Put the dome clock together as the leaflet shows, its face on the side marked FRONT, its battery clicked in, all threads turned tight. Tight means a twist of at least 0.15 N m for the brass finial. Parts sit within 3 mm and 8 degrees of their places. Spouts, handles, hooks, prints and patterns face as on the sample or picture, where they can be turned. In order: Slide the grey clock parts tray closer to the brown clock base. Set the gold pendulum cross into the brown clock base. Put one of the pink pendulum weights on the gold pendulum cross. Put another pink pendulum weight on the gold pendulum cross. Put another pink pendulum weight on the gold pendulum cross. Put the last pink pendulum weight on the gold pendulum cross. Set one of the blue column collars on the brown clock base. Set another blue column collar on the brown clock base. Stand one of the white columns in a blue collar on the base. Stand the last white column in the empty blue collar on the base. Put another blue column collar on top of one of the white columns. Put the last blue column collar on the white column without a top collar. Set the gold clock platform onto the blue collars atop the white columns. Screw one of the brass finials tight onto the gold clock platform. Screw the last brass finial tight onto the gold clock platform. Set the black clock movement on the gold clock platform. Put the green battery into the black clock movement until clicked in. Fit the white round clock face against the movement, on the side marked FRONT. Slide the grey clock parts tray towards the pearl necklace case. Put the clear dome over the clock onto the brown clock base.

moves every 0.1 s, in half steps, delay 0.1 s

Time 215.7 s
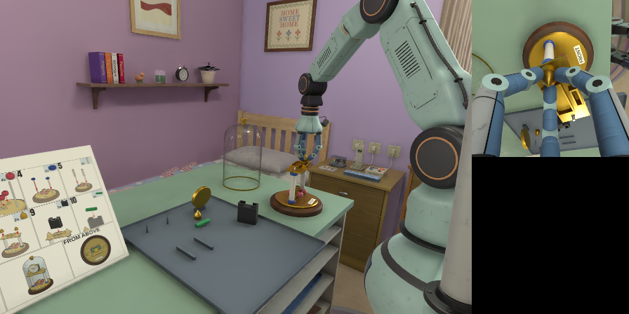C516 R562574500501600499506499400015t500483647i512507647m487507647e584460432

R500500500500570500500t500506498
R500500500500600500500
R502502500500610500500
R502502500500610500500
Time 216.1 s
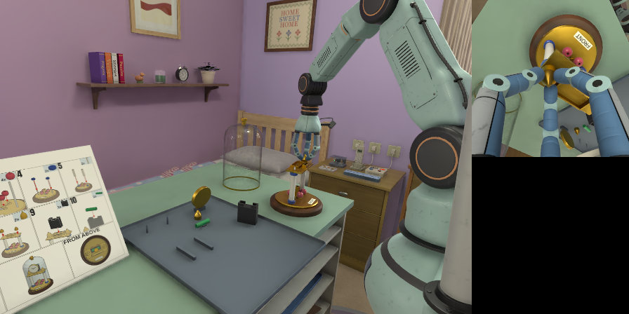C516 R562574500500600499444500417013t500483647i511507646m488508646e584460432

R502502498500610500500
R502504498500612500500
R502504498500610500500
R502502498500610500500
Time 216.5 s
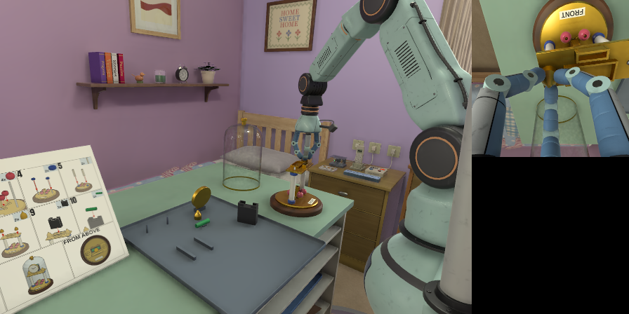C516 R562574500500600500401500486013t500484646i511507646m488508647e584460432

R502502498500610500500m508493496
R502504498498610500500
R502504498498610500500
R502502498500610500500
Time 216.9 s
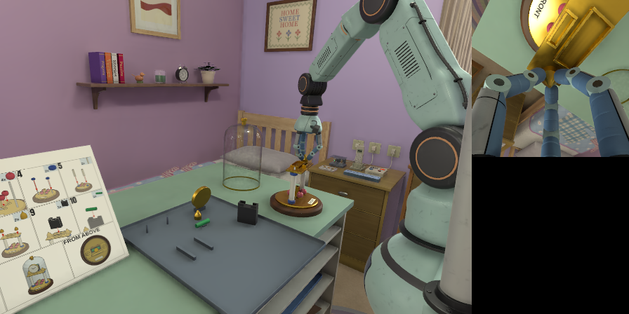C516 R562574500500600500417501555013t500485646i511508646m488509647e584460432

R503502496500612500500
R503504496500610500500
R503504496500610500500
R503502496500608502500
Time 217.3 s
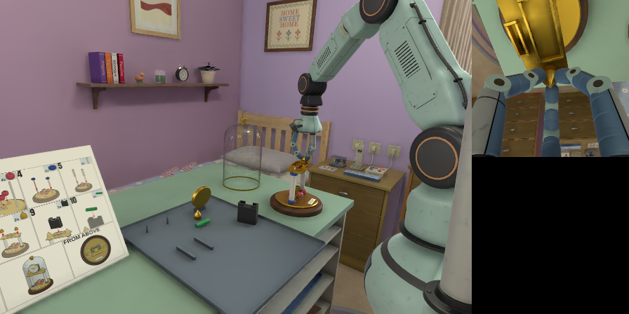C516 R562574500501600500495500600013t500485646i512508646m489509647e584460432

R501502496500610502500i493497497m506492496
R501502496498610500500
R501502496498612500500
R501504496500610500500
